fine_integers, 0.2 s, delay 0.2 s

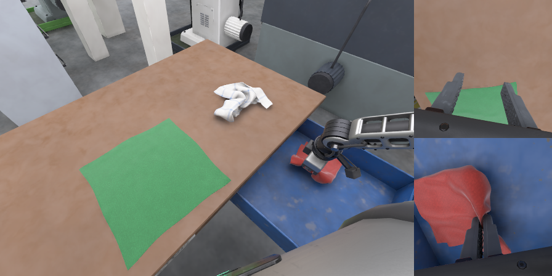R 302 -453 768, 9 -18 -98, -42 88 -21, 4. L 351 290 1033, 0 0 -100, 100 0 0, 55. Base. Head -19 52. Camera 111 -24 1331, 58 -20 -79, -32 -95 0
30169,-45291,76829,-6855,30024,-3109,394,35124,29021,103310,-22166,-22224,25,5511,0,0,0,-3302,9092

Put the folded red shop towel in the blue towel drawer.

29156,-43123,74979,-6867,30024,-3091,537,35116,29018,103312,-22165,-22225,26,5510,-4,-1,0,-3290,9083
